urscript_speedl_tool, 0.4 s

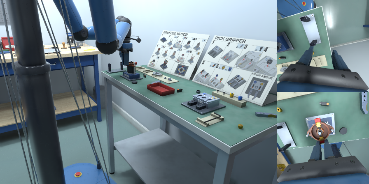R -76 280 1228, 0 100 0, 55 0 -84, 14. L -116 273 1464, 0 100 0, -13 0 99, 62. Base. Camera 380, 0 36 93, 100 -1 0

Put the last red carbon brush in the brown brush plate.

speedl(in_tool([0.001, 0.000, -0.004, 0.00, 0.00, 0.00]), a=5) # right
rq_move(176) # right
speedl(in_tool([0.000, 0.000, 0.000, 0.00, 0.00, 0.00]), a=5) # left
rq_move(87) # left
set_base([0.000, 0.000, 0.000])
